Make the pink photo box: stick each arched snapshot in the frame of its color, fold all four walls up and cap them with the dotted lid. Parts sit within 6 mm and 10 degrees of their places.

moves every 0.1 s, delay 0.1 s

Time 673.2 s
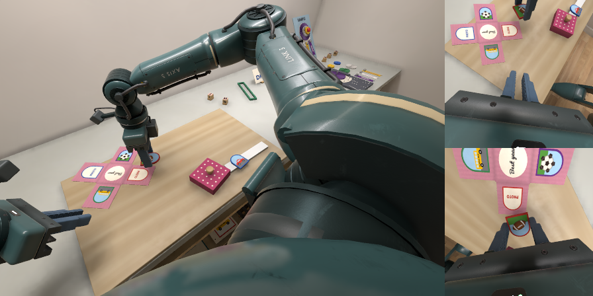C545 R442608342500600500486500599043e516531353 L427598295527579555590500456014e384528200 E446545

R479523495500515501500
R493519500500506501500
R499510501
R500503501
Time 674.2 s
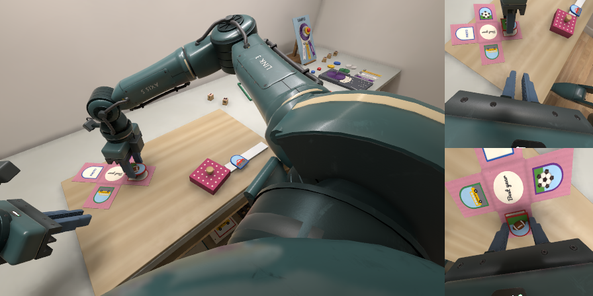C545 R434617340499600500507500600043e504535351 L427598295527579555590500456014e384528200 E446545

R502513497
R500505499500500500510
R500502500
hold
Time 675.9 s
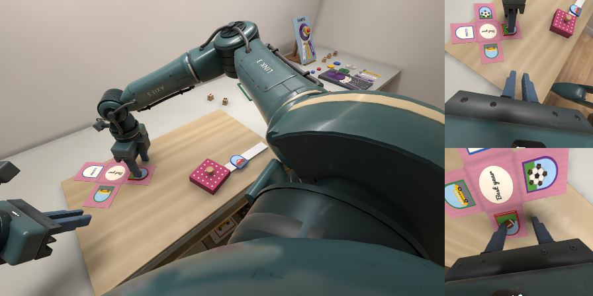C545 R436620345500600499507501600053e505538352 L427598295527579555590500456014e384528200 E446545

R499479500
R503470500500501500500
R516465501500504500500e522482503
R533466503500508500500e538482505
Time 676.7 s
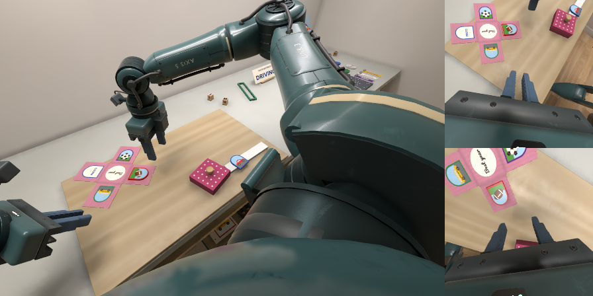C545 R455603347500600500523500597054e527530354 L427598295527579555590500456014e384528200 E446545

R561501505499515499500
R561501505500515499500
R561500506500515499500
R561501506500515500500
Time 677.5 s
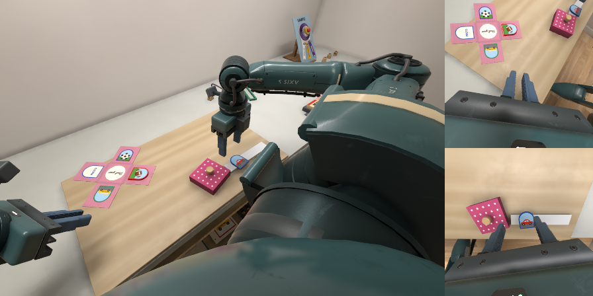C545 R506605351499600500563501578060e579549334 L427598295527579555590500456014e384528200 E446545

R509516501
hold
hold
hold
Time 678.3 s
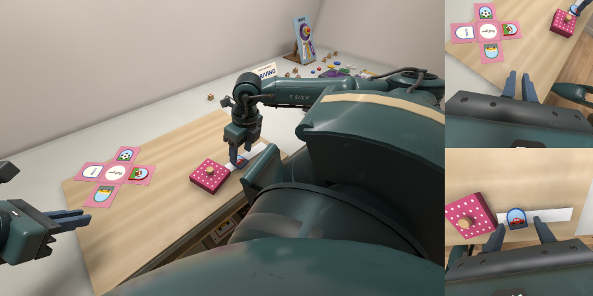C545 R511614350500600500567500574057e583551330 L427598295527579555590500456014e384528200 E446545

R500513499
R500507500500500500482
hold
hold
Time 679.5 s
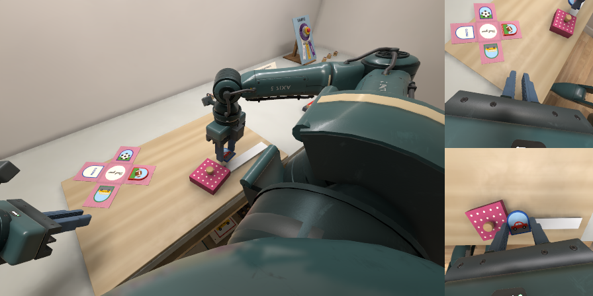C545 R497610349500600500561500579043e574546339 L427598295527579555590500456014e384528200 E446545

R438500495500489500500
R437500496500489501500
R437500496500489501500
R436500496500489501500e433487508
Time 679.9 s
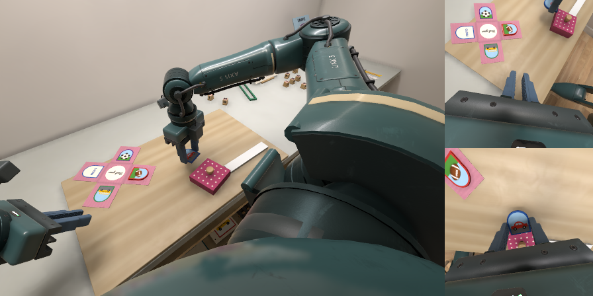C545 R470609347501600500548500588043e546536352 L427598295527579555590500456014e384528200 E446545

R437500496500489500500
R437499496500489500500
R437499496500489501500
R437500496501489501500
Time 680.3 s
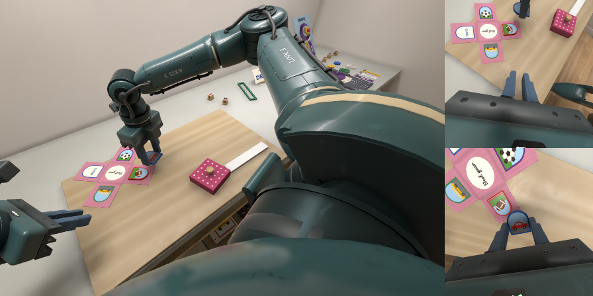C545 R443609345501600500533500595043e517532354 L427598295527579555590500456014e384528200 E446545

R437500497501489501500
R437500497500489501500
R439501497500489501500
R442504498501490501500
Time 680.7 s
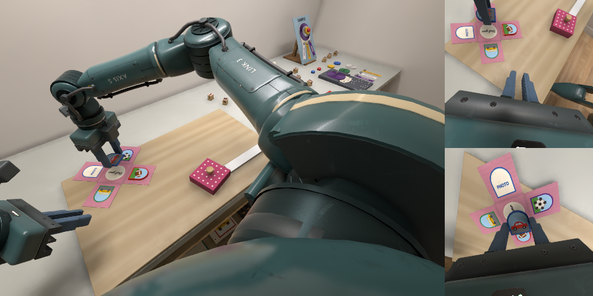C545 R416609343501600499517501599043e492535346 L427598295527579555590500456014e384528200 E446545

R456511499501493501500
R473518500501495500500
R488516502
R497510502
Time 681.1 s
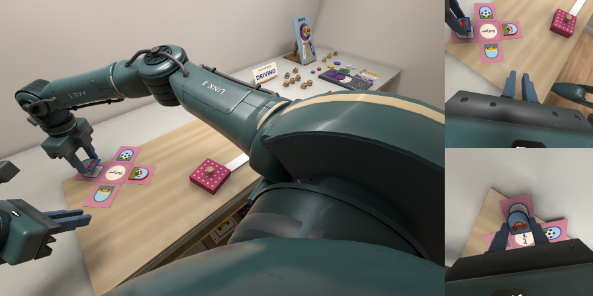C545 R400615342501600500507500600043e473542333 L427598295527579555590500456014e384528200 E446545

hold
R501502501
hold
hold
R499508501500501501500
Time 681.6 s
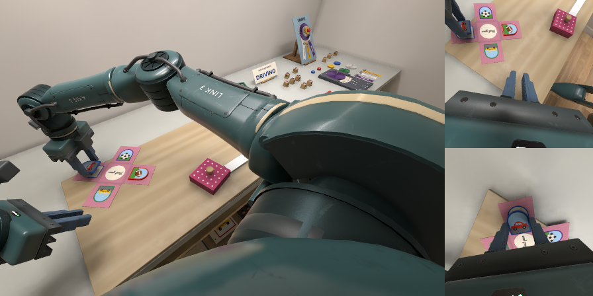C545 R399616342501600500507500600043e472544332 L427598295527579555590500456014e384528200 E446545

R499516502
R499514501
R499506500500500500510
hold
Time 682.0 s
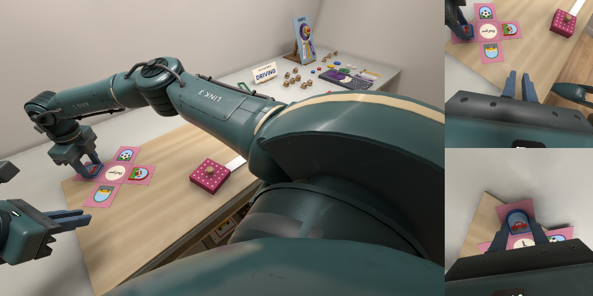C545 R399621342500600500508500600043e471547331 L427598295527579555590500456014e384528200 E446545

hold
hold
R500499500
R500495500
R500491502
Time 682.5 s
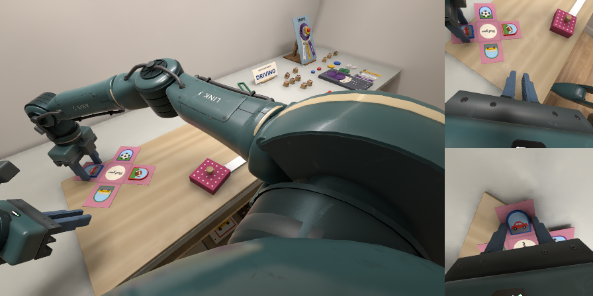C545 R399621342500600500508500600053e471547331 L427598295527579555590500456014e384528200 E446545

R499493512
R499498521
R499506516
R499510506
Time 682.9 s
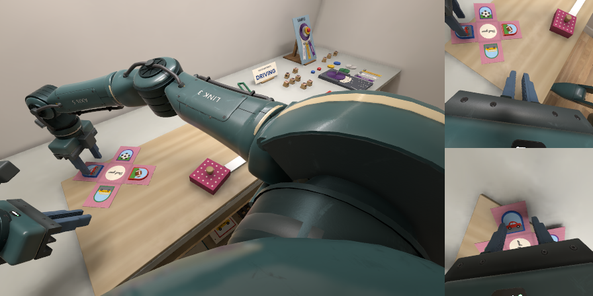C545 R399618347500600500508500600053e470547331 L427598295527579555590500456014e384528200 E446545

R500508501
hold
hold
R500498500
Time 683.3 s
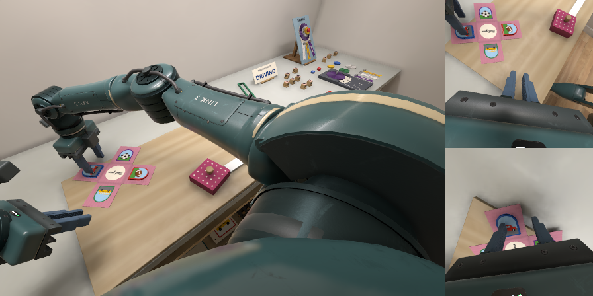C545 R398620349500600499508501600054e469549329 L427598295527579555590500456014e384528200 E446545

R502492500501500500503
R509487499
R519487497500500500508
R532493493e534480529 Le500499500
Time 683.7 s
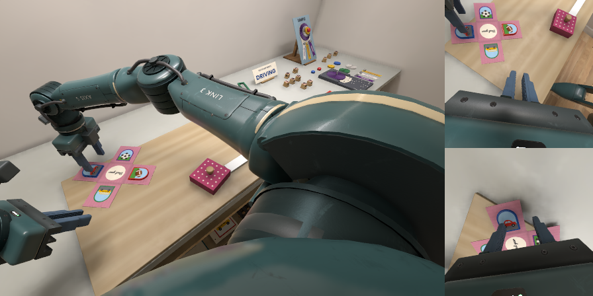C545 R401617348499600500508500600060e472546332 L427598295527579555590500456014e384528200 E446545

R543499491500500500509
R550501489
R552502488499500500509
R554503488
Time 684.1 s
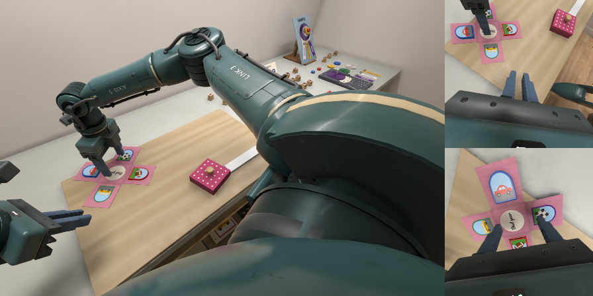C545 R419616344499600501508499600077e489538345 L427598295527579555590500456014e384528200 E446545

R554503488499500499505
R546502490
R536502492
R522501495
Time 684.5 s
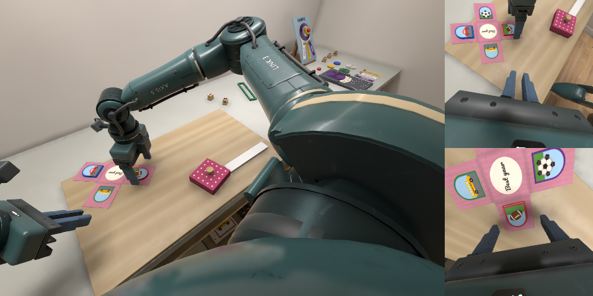C545 R440617340499600500508500600087e508536352 L427598295527579555590500456014e384528200 E446545

hold
hold
hold
R498509501
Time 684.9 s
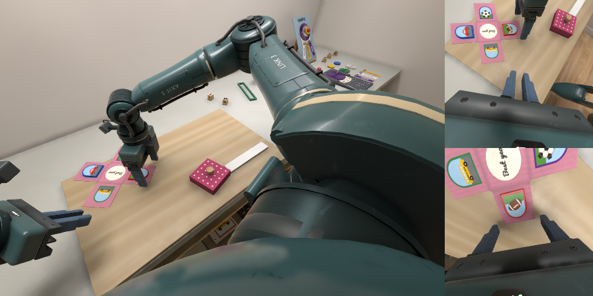C545 R444617339500600500508500600087e513536353 L427598295527579555590500456014e384528200 E446545

R497516502
R498514502
R499507501500500500480
hold
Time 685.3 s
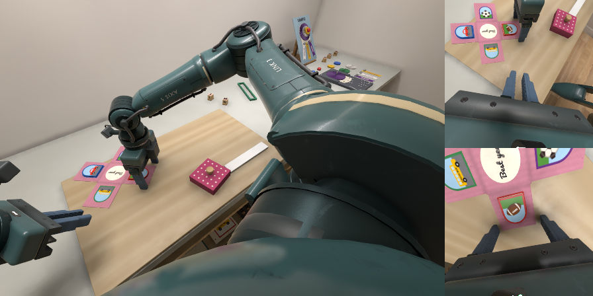C545 R443622340500600500508500600086e511538353 L427598295527579555590500456014e384528200 E446545

R500504499
Re497497499
hold
hold
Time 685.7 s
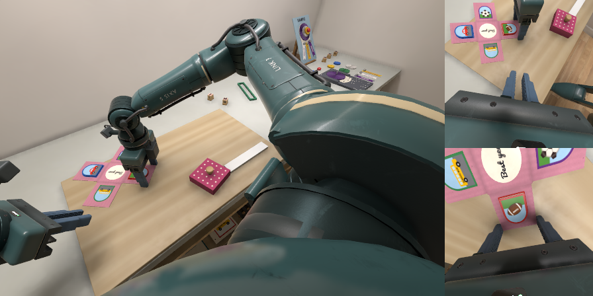C545 R443621340500600500508500600072e510537353 L427598295527579555590500456014e384528200 E446545

R502503499500501500500 L500501502501500500500
R508500494500503500500 L503505510505500498500
R515497487500506500500 L507511520510500495500
R521496481500509500500 L511517530516499492500
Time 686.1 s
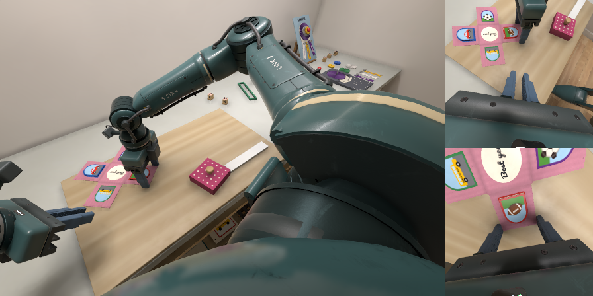C545 R445621338500600500511500599072e511536353 L428599298529575559590500456014e384529201 E446545

R526498477499511500500 L514521536519499491500
R529500474499512500500 L516522536516500492500
R530500473500513500500 L516522535511500494500
R529500474500512499500 L513521531506500497500
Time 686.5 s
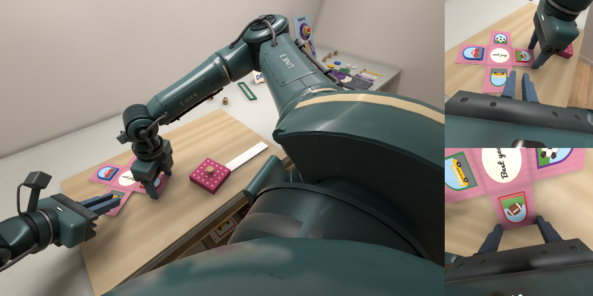C545 R456620328499600500527500596072e519535354 L434608312536556574590500456014e384546207 E446545

R526500476499511499500 L511520526
R521500480499510499500 L508518519
R516500484500508500500 L506515513
R509500491 L503511507
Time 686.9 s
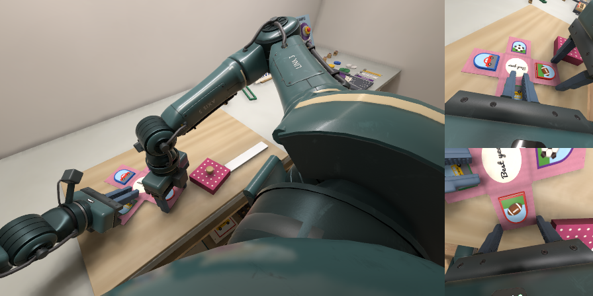C545 R466620318500600500542500591072e525536355 L438616322538553576590500456014e389557216 E446545

L501507502
R500500500 L499504500
hold
hold
hold
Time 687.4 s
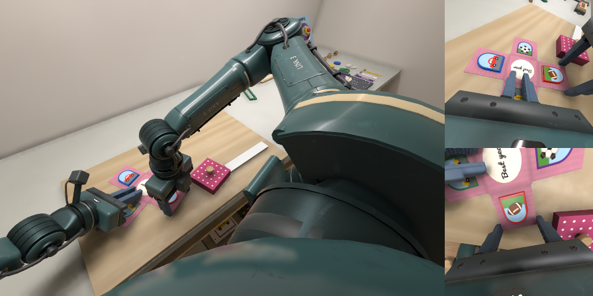C545 R468620317500600500544500590072e526537355 L439618323537552576590500456014e390559218 E446545

R499497500e499495500
R499493501
R496485502500500500500 L500503499
R492477504
R487474507
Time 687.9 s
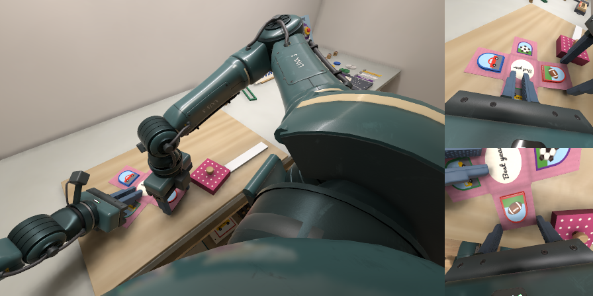C545 R467617317500600500544500590072e526535355 L439619323537552577590500456014e391560218 E446545

R483477509
R479481510
R476484511
R474490512
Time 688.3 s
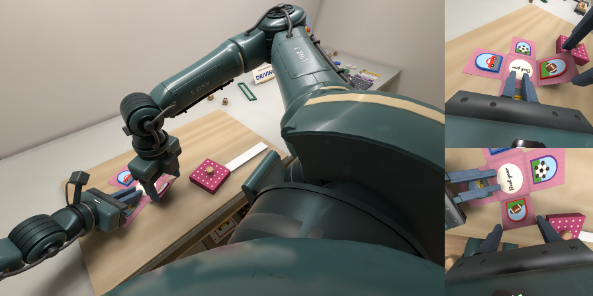C545 R461607320500600500544500590072e524531354 L439619323537552577590500456014e390560218 E446545

R473495513e480494497
R472502514
R473508514 L498501498
R478512512 L495493490
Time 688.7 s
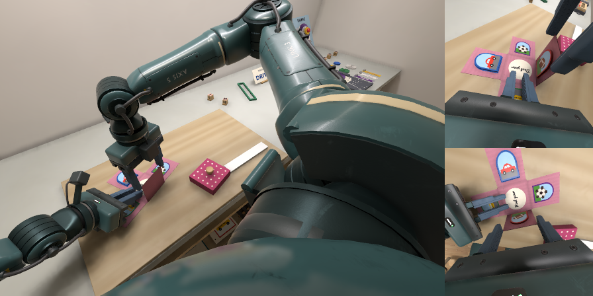C545 R449604326500600500544500590072e516529353 L439619323537552577590500456014e390560218 E446545

R483515509 L491484482
R485517508 L489481478e488483479
R486517507 L491486479e490484481
R489514506 L494493487
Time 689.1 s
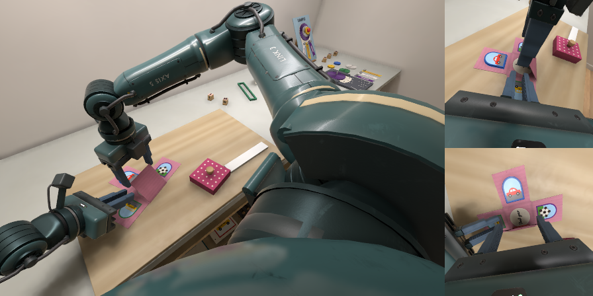C545 R441608330500600500544500590072e509531352 L436614317537553576590500456014e387556211 E446545

R493511504 L497497495
R495508503
R497506502 L500500499
hold
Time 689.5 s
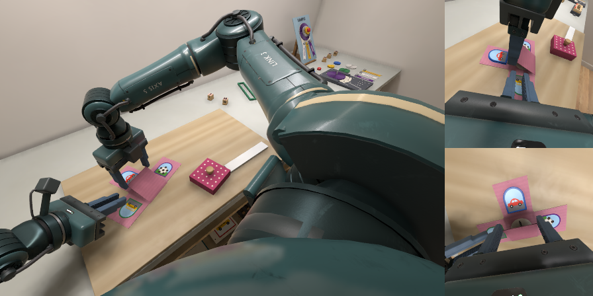C545 R438613332500600500544500590072e506533351 L434612313537553576590500456014e385552208 E446545

hold
R500500500
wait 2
R500500500500500500514
hold
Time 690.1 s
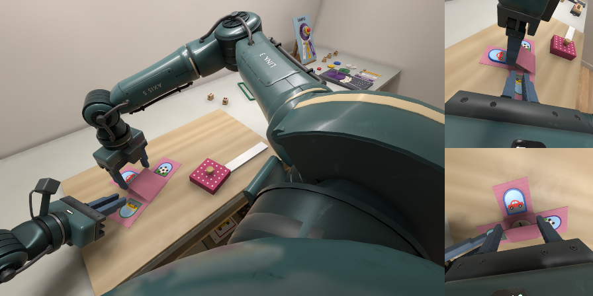C545 R437614332500600500544500590072e505534351 L434612313537553576590500456014e385552208 E446545

hold
hold
R498501501 L502501501
R490503505 L508502505
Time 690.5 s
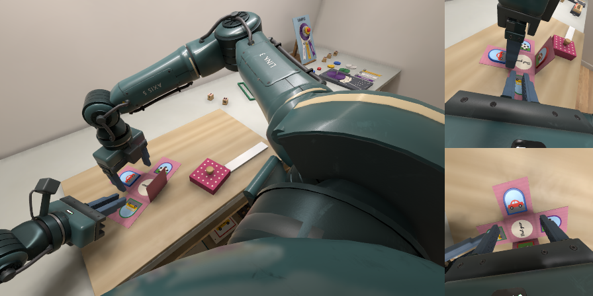C545 R437614332500600500544500590086e505534351 L434612313537553576590500456014e385552208 E446545

R480505510500500500504 L513504509
R469507515 L516508512
R464509518 L516511514
R470511515 L513513513
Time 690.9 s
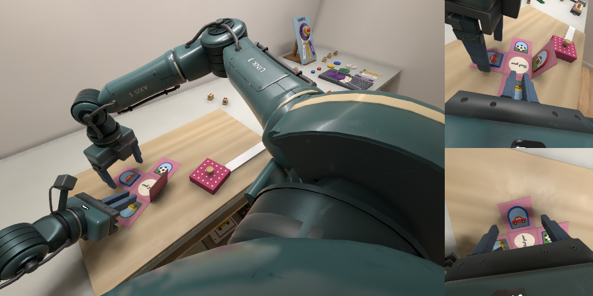C545 R427616337500600500544500590090e499536349 L440614317537553576590500456014e387559211 E446545

R480512510 L507512510
R491508505 L503510505
L501507502
hold
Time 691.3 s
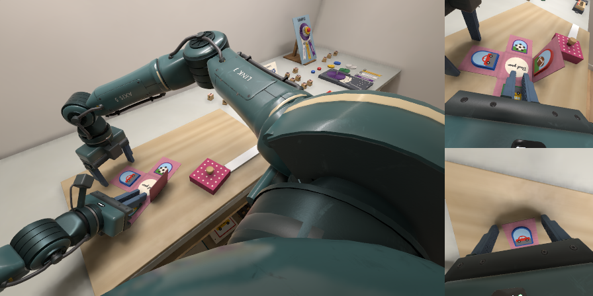C545 R420620340501600500544500590090e491540346 L443619321537553576590500456014e391565215 E446545

R500500500
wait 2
R501505499500500500496
R501509498500499500477
R501507499
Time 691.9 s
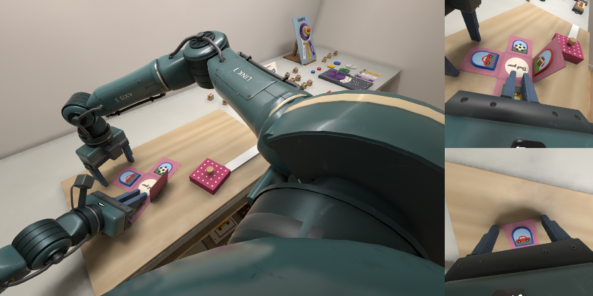C545 R420620340500600500544500590086e491540346 L443619321537552577590500456014e391566215 E446545

R500503499
hold
R500502499
R501498499
R502491499e503491501
